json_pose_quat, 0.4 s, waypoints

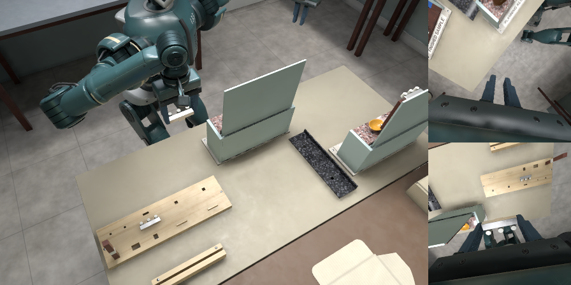R 361 -290 410, -1 0 -100, -42 -91 0, 71. L 398 342 380, 0 0 -100, -100 0 0, 18. Base. Camera 764 -686 1039, -35 48 -81, 81 59 0
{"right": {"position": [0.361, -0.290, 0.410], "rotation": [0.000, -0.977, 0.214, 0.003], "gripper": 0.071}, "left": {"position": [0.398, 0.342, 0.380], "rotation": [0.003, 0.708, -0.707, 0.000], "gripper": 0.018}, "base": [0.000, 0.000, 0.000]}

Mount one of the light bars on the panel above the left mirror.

{"right": {"position": [0.399, -0.156, 0.433], "rotation": [0.002, -0.977, 0.215, 0.001], "gripper": 0.065}, "left": {"position": [0.398, 0.342, 0.381], "rotation": [0.003, 0.708, -0.707, 0.001]}}
